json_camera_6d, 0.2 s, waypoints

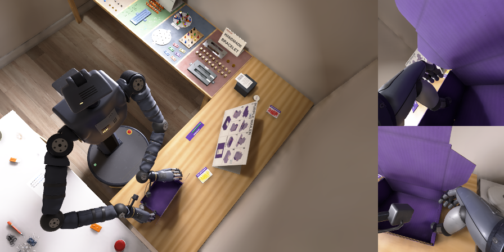R -229 479 1509, 20 -5 98, 77 63 -12, 53, tips 16 13 124, 22 81 125, 3 81 125, -13 81 121, -28 83 109. L -83 321 1597, 46 19 87, -89 19 42, 54, tips 15 -11 124, 21 -80 125, 4 -80 125, -12 -81 121, -28 -82 109. Base. Camera 1683, 10 -35 -93
{"right": {"position": [-0.229, 0.479, 1.509], "rotation": [0.609, -0.777, -0.162, 0.769, 0.628, -0.123], "gripper": 0.053, "thumb": [0.016, 0.013, 0.124], "index": [0.022, 0.081, 0.125], "middle": [0.003, 0.081, 0.125], "ring": [-0.013, 0.081, 0.121], "little": [-0.028, 0.083, 0.109]}, "left": {"position": [-0.083, 0.321, 1.597], "rotation": [0.081, 0.962, -0.259, -0.885, 0.189, 0.425], "gripper": 0.054, "thumb": [0.015, -0.011, 0.124], "index": [0.021, -0.080, 0.125], "middle": [0.004, -0.080, 0.125], "ring": [-0.012, -0.081, 0.121], "little": [-0.028, -0.082, 0.109]}, "base": [0.000, 0.000, 0.000]}

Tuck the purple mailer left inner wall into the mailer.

{"right": {"position": [-0.233, 0.484, 1.520], "rotation": [0.616, -0.772, -0.154, 0.768, 0.633, -0.103], "gripper": 0.051, "thumb": [0.006, 0.015, 0.123], "index": [0.014, 0.083, 0.125], "middle": [0.009, 0.079, 0.125], "ring": [-0.013, 0.082, 0.121], "little": [-0.028, 0.084, 0.109]}, "left": {"position": [-0.082, 0.328, 1.594], "rotation": [-0.018, 0.986, -0.164, -0.851, 0.072, 0.520], "gripper": 0.052, "thumb": [0.015, -0.013, 0.124], "index": [0.021, -0.080, 0.125], "middle": [0.004, -0.080, 0.125], "ring": [-0.012, -0.081, 0.121], "little": [-0.028, -0.083, 0.109]}, "base": [0.000, 0.000, 0.000]}
